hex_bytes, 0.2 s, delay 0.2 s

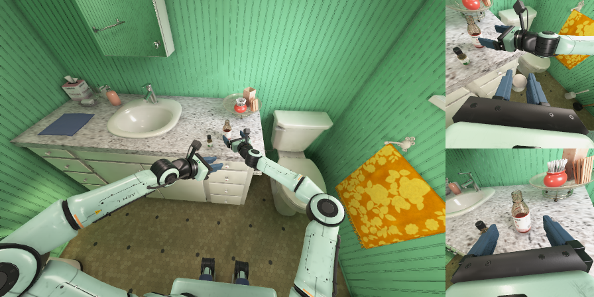R 57 571 597, -34 26 90, 93 0 36, 94. L -26 494 355, 64 54 54, 65 0 -76, 31. Camera 672, 0 75 66, 100 0 0

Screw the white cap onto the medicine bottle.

723806971800800800007800800800800800800C4F
